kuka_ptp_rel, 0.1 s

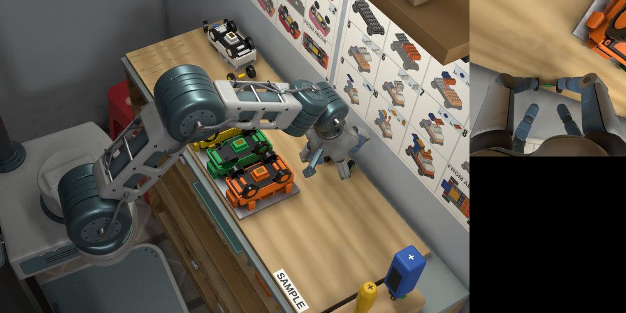R joints 84 -79 37 85 -16 37 -71, 619 -130 92, 36 19 -91, 15 95 26, 60, tips 0 -39 158, 39 0 158, 0 40 158, -40 0 158. Torso joints 548. Base. Camera 51 -813 1135, 26 57 -78, 91 -42 0

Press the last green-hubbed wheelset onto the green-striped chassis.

GRIP(60.3)
